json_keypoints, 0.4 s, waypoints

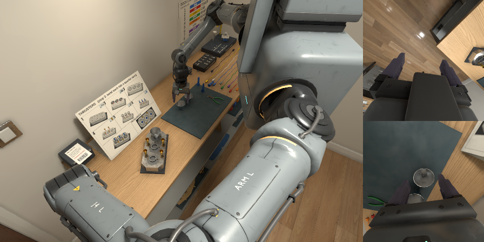R 318 -426 85, 0 0 -100, 100 -1 0, 73. L 481 374 269, 0 0 -100, 0 -100 0, 94. Base. Camera 249 529 951, 5 -67 -74, -100 -7 0
{"right": {"points": [317.4, -425.2, 204.7, 271.2, -425.4, 84.6, 364.0, -425.9, 84.8]}, "left": {"points": [480.6, 374.1, 389.3, 480.6, 317.1, 269.3, 480.6, 431.1, 269.3]}, "base": [0.0, 0.0, 0.000]}

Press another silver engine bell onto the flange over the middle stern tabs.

{"right": {"points": [318.6, -425.3, 194.8, 272.3, -424.4, 74.7, 365.1, -424.9, 74.8]}, "left": {"points": [480.4, 374.0, 389.3, 480.5, 316.9, 269.3, 480.4, 430.9, 269.3]}, "base": [0.2, 0.2, 0.000]}
